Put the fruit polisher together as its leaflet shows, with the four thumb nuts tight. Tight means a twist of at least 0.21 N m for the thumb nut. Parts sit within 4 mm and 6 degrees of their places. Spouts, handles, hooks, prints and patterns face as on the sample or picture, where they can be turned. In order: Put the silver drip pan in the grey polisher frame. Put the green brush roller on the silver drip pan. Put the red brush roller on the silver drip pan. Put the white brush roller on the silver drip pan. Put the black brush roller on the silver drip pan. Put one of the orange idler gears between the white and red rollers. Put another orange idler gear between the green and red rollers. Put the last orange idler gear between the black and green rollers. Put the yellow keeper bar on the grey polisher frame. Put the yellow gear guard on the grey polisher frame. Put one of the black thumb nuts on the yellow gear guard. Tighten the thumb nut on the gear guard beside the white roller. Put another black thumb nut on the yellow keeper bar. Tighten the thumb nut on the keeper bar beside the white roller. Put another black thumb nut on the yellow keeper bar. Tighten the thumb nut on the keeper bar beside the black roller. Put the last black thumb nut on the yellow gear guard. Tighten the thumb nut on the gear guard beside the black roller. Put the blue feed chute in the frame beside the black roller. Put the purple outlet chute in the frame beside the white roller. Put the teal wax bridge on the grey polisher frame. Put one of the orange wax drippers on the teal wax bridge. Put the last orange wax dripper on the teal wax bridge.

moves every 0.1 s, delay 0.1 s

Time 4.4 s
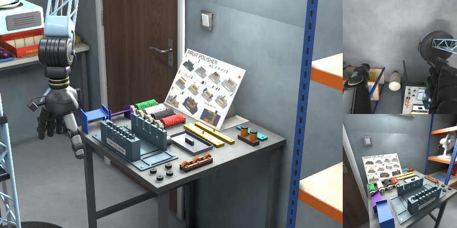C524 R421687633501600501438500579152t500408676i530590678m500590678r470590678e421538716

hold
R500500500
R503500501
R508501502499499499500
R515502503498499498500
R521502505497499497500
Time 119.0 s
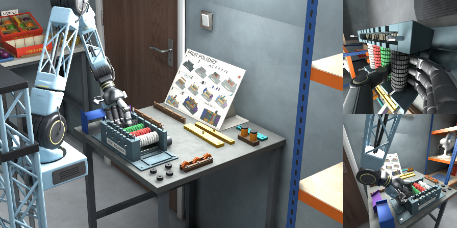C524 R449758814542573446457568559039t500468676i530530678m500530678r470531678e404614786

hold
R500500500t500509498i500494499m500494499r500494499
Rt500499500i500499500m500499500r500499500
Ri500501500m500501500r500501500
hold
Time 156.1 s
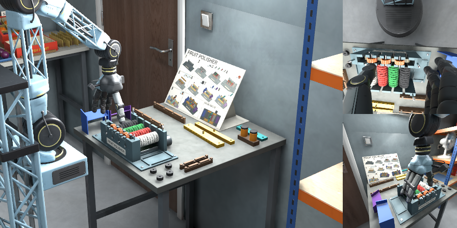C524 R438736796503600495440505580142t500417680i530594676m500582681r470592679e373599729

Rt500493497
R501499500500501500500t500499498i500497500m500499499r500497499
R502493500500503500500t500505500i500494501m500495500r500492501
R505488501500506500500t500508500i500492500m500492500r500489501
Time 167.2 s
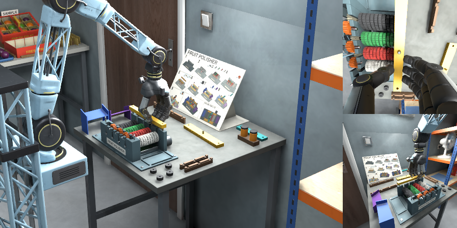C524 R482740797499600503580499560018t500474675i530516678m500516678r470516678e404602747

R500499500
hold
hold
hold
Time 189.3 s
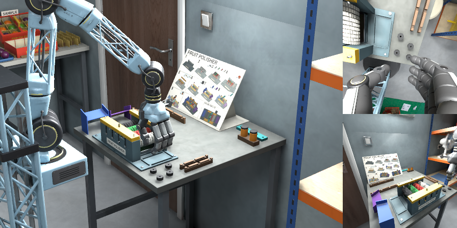C524 R484741733499600500567501425049t500463676i530535678m500535678r470535678e395600732

R509542487499533499500
R504540494499527499500
R500532498499520499500
R500523500499514499500
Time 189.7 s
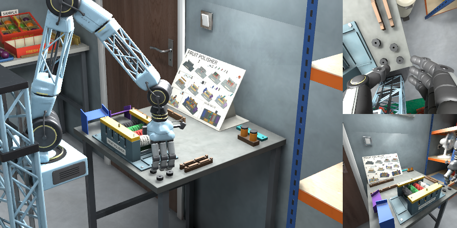C524 R489757726499600500526501403049t500463676i530535678m500535678r470535678e412603736

R500514501500508499500
R500508501500505500500
R500503500
hold
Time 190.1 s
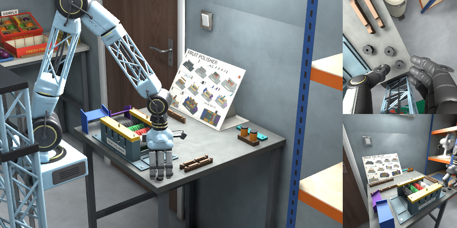C524 R489763726499600500511500401049t500463676i530535678m500535678r470535678e418605738

hold
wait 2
R500501501t500503500i500498500m500497500r500497500
R500503501t500505500i500496500m500495500r500496500
R500505502r500496500
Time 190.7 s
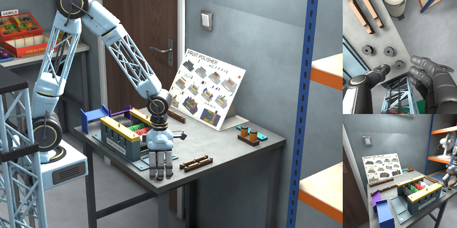C524 R489764726499600500511500401049t500463676i530535678m500535678r470535678e418605738

R500506501500501500500t500505500i500496500m500495500r500496500
R500506501i500496500r500496500
R500506500t500503499i500499500m500499500r500499500
R500506500500500499500t500508498i500497500m500497499r500497499
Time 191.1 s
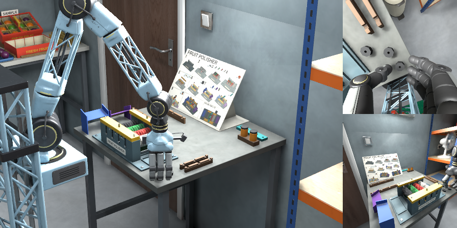C524 R489766727499600500510500400037t500468676i530530677m500529678r470530678e420606739

R500506500t500501500i500499500m500499500r500499500
R500506500t500503500m500498500r500499500
R500506500t500497501i500500501m500500501r500500501
R500506500
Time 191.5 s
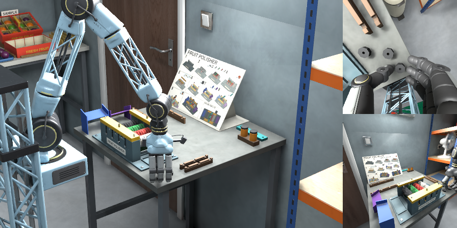C524 R489769727500600500510500400032t500472675i530528677m500528678r470528677e422606739

R499505500
R500500500m500501500
hold
hold
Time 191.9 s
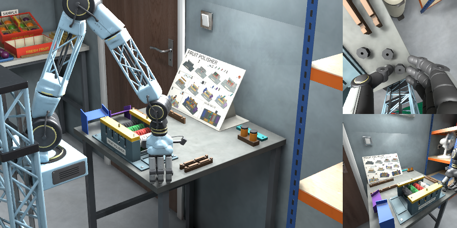C524 R489769727500600500510500400033t500471675i530528678m500527678r470528678e423606739

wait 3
Rt500501500i500497500m500498500r500498500
Rt500505500i500494500m500495500r500494500
Rt500508500i500491500m500491500r500491500
Rt500510500i500495500m500490500r500495500
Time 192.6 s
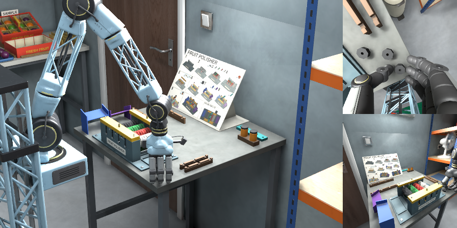C524 R489769727500600500510500400030t500472676i530525678m500525678r470525678e423607739

Rt500504500i500495500m500495500r500495500
Rt500501499i500499499m500499499r500499499
Rt500504498i500498499m500497498r500498499
Rt500508497i500497499m500495498r500497499
Ri500497499m500494498r500497499
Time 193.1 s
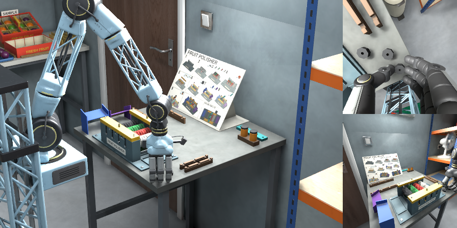C524 R489769727500600500510500400023t500476676i530519678m500522678r470519678e423607739

Ri500497499m500493498r500497499
R500499500t500507498i500497499m500492498r500497499
R500496500500498500500
R500491500500494500500
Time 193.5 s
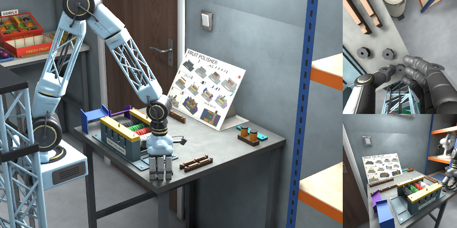C524 R489769727500600500510500400021t500478675i530516677m500523678r470516677e423607739

R500487500500486500500m500490497
R500484500500478500500
R500481500501470500500
R499478502501465500500
